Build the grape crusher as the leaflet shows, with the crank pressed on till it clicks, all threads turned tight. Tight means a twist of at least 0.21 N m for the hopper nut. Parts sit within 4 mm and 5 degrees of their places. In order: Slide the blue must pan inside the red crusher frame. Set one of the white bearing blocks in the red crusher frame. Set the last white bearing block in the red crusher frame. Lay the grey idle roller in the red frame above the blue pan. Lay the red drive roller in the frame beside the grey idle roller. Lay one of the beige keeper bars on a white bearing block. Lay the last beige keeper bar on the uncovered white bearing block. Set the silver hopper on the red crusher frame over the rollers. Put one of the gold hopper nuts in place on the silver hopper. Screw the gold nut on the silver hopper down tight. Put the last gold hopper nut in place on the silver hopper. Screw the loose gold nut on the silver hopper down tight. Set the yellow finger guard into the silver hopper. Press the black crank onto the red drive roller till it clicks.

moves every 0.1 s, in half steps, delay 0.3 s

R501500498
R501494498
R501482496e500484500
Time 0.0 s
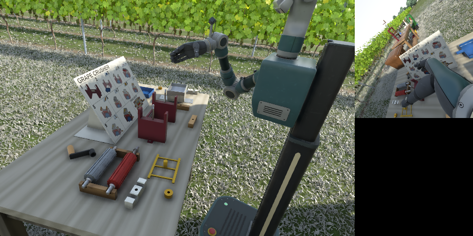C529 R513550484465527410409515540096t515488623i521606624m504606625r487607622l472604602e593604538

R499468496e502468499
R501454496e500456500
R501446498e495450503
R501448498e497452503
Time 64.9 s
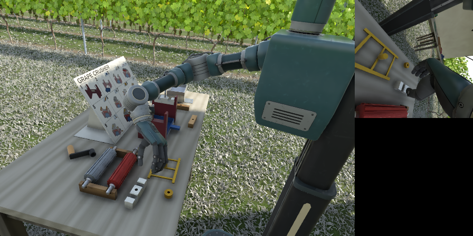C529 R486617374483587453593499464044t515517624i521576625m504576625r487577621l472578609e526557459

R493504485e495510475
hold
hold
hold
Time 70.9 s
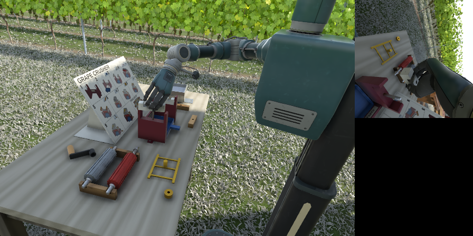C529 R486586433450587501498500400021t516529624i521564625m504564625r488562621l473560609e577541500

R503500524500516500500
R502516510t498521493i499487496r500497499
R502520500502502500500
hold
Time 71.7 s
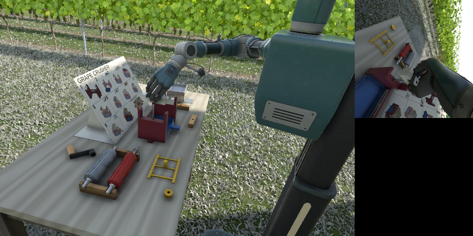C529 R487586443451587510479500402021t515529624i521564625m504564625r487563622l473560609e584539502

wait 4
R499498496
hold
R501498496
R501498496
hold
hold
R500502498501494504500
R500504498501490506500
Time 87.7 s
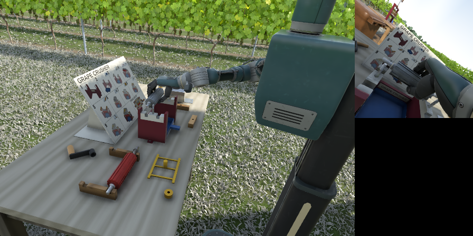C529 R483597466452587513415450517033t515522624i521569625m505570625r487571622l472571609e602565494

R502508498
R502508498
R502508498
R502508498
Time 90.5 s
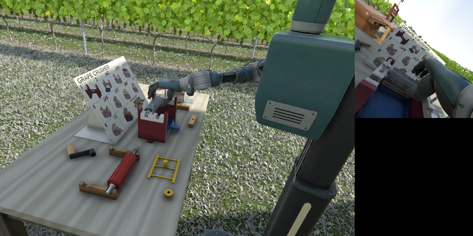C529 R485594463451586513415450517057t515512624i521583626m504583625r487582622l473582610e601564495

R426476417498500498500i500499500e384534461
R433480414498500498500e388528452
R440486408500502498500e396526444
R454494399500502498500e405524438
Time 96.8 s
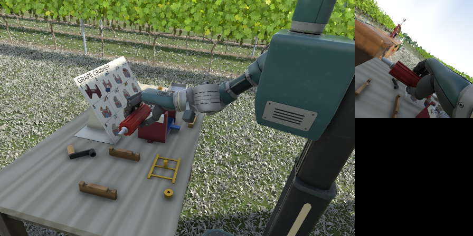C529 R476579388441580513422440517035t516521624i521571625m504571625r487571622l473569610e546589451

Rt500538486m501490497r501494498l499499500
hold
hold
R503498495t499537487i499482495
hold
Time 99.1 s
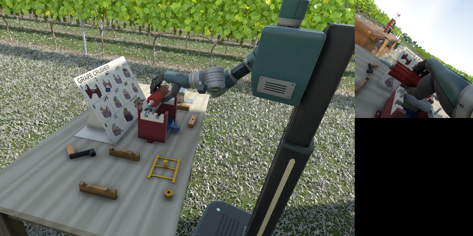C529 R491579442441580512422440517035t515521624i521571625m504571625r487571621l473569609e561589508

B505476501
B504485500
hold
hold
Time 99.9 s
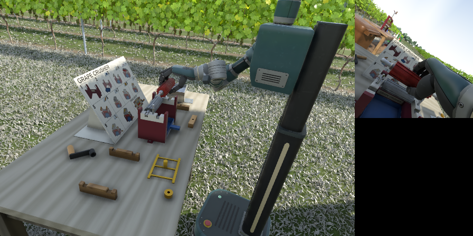C529 R496579460441580513422440517035t515521624i521571625m504571625r487571621l473569609e565589524

hold
hold
Rt500536487
Rt499534488i500484496m501491498
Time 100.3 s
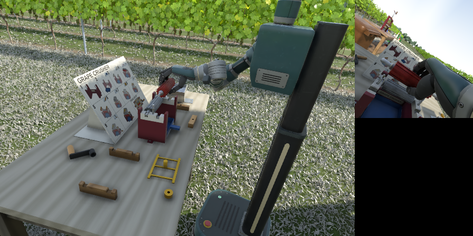C529 R496579460441580512422440517035t515521624i521571625m504571625r487571621l472569609e565589524

Rt499534489
R502512502501500504500t499533489i500485496m501492498l500499500
R504540509503500514500t499532489
R503558516506500517500t499531490i500486496
R503558516504500518500e543510530
R504550509503500514500t499533489i500485496e531506522
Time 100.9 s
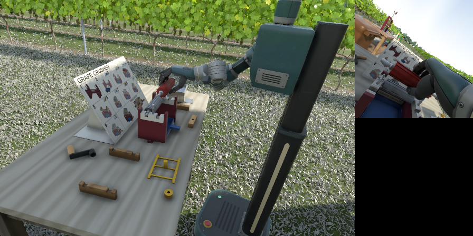C529 R496581461439579513423438517035t515521624i521571625m505571626r487571621l472570609e568590526

R505538503t500534488e521506512
R502522500500500502500e511504504
R500508498
hold
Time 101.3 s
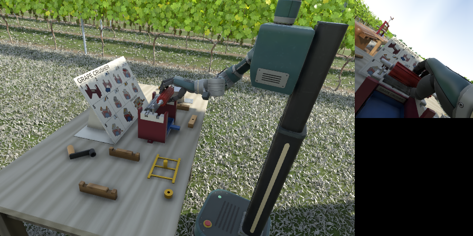C529 R496593464431571515431430515035t514521624i521571625m505571625r487571621l472570609e576593531

hold
hold
hold
hold
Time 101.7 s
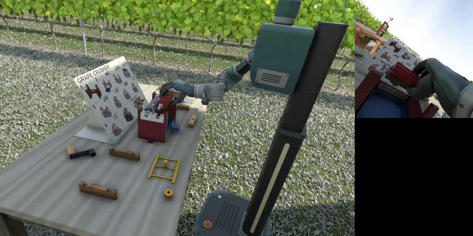C529 R496595464431571515431429516035t515521624i521571625m505571626r487571622l472570609e576593531

hold
R500500498502500502500
R498502498504502501500
R498504498504502501500
R500508498
R502510498502500500500
R502508498
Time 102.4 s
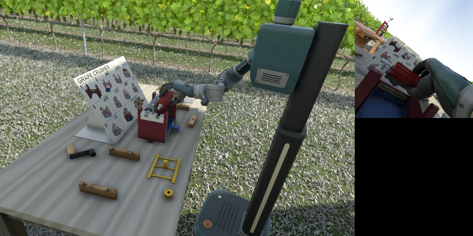C529 R495596464431570517432429515035t515521624i521571625m505571625r487571622l472570609e576593530

R502508498
R502508498
R502510498
R502508498t501535488m500491497r501494498l501498500
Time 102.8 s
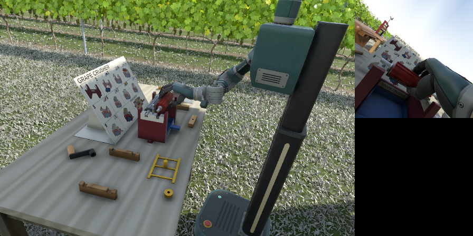C529 R495598464431570517432429514035t515521624i521571625m505571625r487571622l472570609e577593530

R502508498
R502508498
R502510498
R500508498
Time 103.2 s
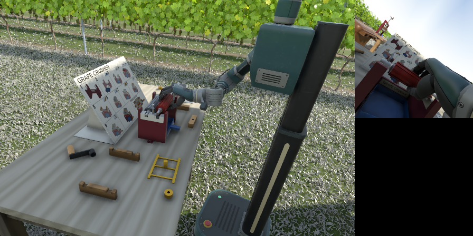C529 R495600464431570517431429514035t515521624i521571625m505571625r487571621l473569609e577594530

R500508498l500499500e496498501
R502508498e496498501
R502510498
R502510498
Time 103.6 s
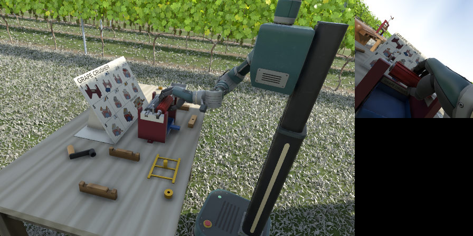C529 R495603464431570517432429514035t515521624i521571625m505571625r487571621l473569609e578594530

R502506498
hold
hold
R502502498t500527492i500488497m500494498r500496499
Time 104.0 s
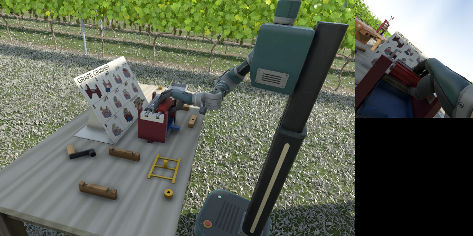C529 R495605464431570517431429514035t515521624i521571625m505571625r487571621l473570609e578594530

Rt500509498i500496499m500498499r500499500l500499500
Rt500499500i500501500m500501500r500501500l500501500
R501498496t500499500i500501500m500501500r500501500l500502500
Rt500499500i500502500m500502500r500502500l500502500
R504494497t500498500i500502500m500502500r500502500l500503500
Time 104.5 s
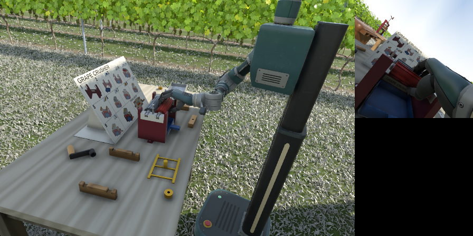C529 R495605464430570517432428514038t515519624i521572625m505572625r487572621l473570609e578595530

R517476494t500495500i500506500m500505500r500505500l500507500
R532456487t500492500i500509500m500508500r500509500l500509500
R540434475502494498500i500506500m500506500r500506500l500508500e485494497
R536422468505486493500t500498500l500506500e471484500
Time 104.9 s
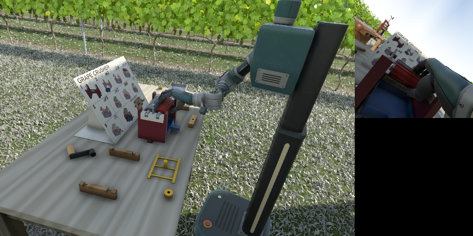C529 R496603464431570517432429514045t515515624i521575625m505575625r487575621l473574609e579595530

R519430476507478486500t500501500e468474511
R504446489511472483500t500502500e473464528
R499464513513468485500m499500500e487452556
R498476531513468485500t500501500e504442577
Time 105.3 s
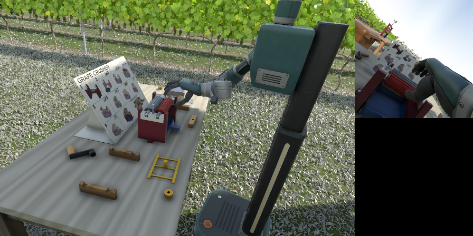C529 R503589459433573513427432506055t515511624i521581625m505581625r487581621l473584609e574592530

R498486547513468485500e520432590
R497490556514468487500e531422594
R500494559514470487500e542416594
R500496561513470485500
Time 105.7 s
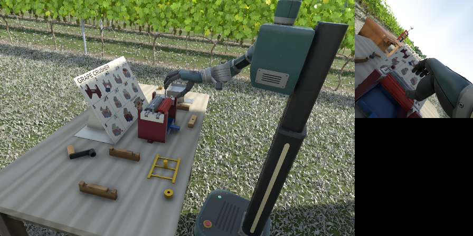C529 R503583465440579506421441481054t515512624i521581625m504581625r487581621l473584609e574580545

R505496564514468487500
R510496567514468487500
R518498570516470487500
R525498570516470489500
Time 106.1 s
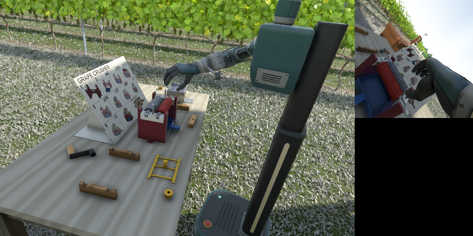C529 R503583478447585502423452457054t515512624i521581625m504581625r487581621l473584609e584562563

R535500572516468490500e579402539
R546502574518468490500e584400532
R547512572519468492500e577412519
R542528565517468494500
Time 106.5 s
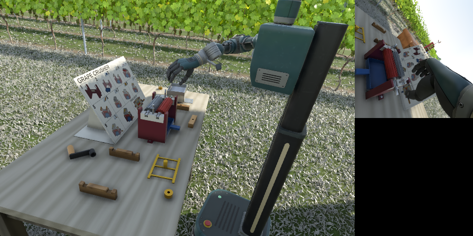C529 R509583494453588501432465435054t515512624i521581625m504581625r487581621l473584609e599542574

R532546555520468496500
R522560549520468498500
R513572542520468498500
R508578537520470500500
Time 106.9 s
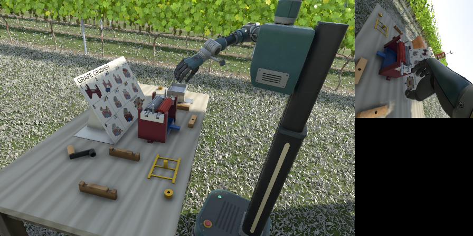C529 R518589509456590503448478418054t515512624i521581625m504581625r487581621l473584609e612527576

R506578529520472500500
R505570525518474498500
R504558520514478499500
R503548516513482501500e489522498
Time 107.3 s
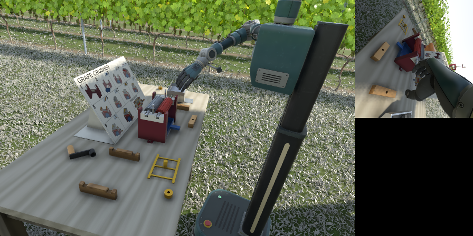C529 R519605518455589507467490406054t515512624i521581625m504581625r487581621l473584609e611528576

R504536511508486500500e494514499
R502524508506490501500
R501512504
R502504498502498500500
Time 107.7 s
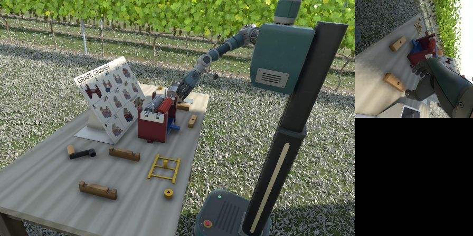C529 R520615523454589508480499402054t515512624i521581625m504581625r487581621l473584609e608533576

hold
hold
hold
R498520498t500505500i500495500m500495500r500496500l499496500
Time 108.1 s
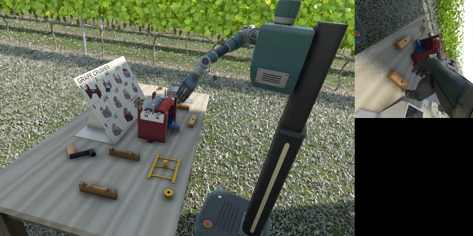C529 R520617523454588508483500402054t515512624i521581625m504581625r487581621l473584609e608534576

R496542501t500510499m500497499l499495500
R494552501500498500500t500502500i500498500m500498500r500498500l500499500
R494548501t500504500i500497500m500498500r500499500l500499500
R496540499t500499500i500499500m500499500r500499500l500499500
R498528498
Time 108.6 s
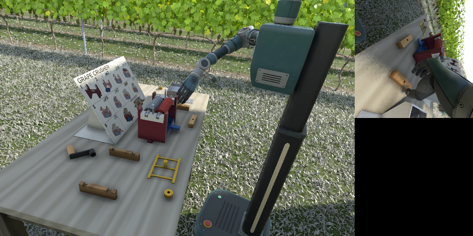C529 R519623524454589508483500402044t515519624i521577625m504578625r487578621l472580609e605539575

R499514496i500501500
hold
hold
hold
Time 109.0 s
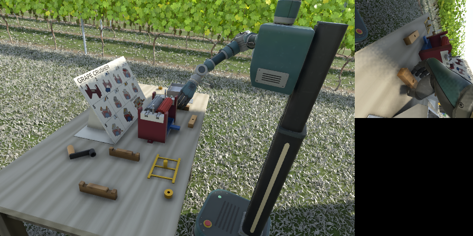C529 R518631524454589508483500401043t515518624i521576625m504576625r487577621l472579609e604543574

Rt500505500i500494500m500495500r500494500l500495500
Rt500510500i500489500m500489500r500489500l500490500
Rt500511500i500488500m500489500r500488500l500489500
Rt500510500i500489500m500488500r500489500l500489500
Rt500508500i500495500m500495500r500495500l500495500
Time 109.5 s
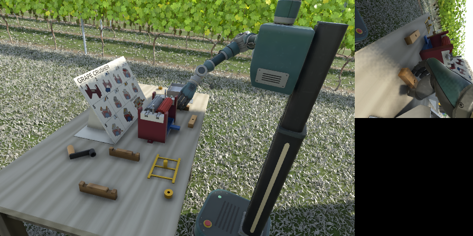C529 R518631524454589508483500401034t515522624i521571625m504571625r487571622l472574609e604543574

Rt500502499i500498499m500500499r500496500l500495500
Rt501512496i499494497m501499498
Rt502520493i499489496m501496498
Rt502521493i499488496m500495498
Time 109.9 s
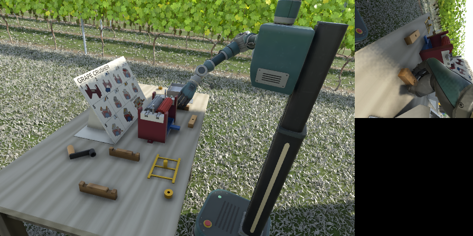C529 R518631524454589508483500401023t515527625i521564626m503565626r487561622l472564609e604543574

Rt502521493i500487496m500493498r501496499l500499500
Rt502520494i500486496
Rl500499500
hold
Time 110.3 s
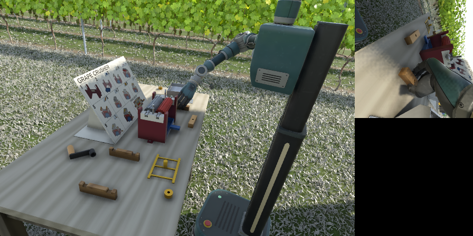C529 R518631524454589508483500401021t516529624i521565625m504565625r487561622l472562609e604543574

R499484496
R498458492e503470505
R498434478e497452507
R495422456
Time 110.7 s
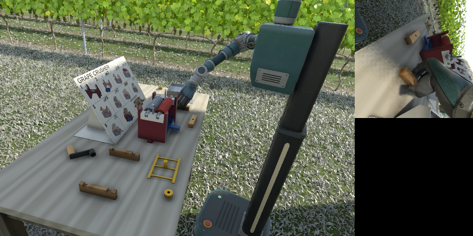C529 R518630524454589508483500401021t516529624i521564625m504564625r488560622l472561609e604542574

R494416442
R491414437500502500500
R491414435
R492414432500502500500e470448492
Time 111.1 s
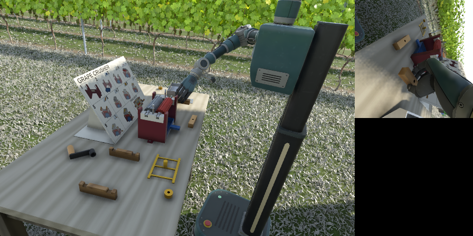C529 R517615517454588508483500401021t516529624i521564625m504564625r488559622l472561609e601531575

R492416430t500521493i499487496e467448490
R491418428
R489424425498502500500
R487436417
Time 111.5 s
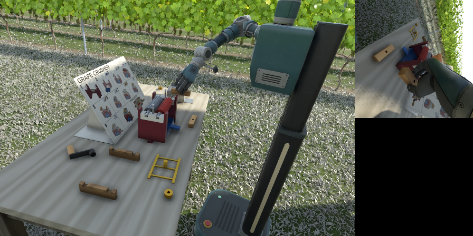C529 R515597504454588509482501402021t516529624i521564625m504564625r488560622l472561609e595520574

R474454415500502500500
R455478421500502500500
R441490451498504500500
R436488495e465486481
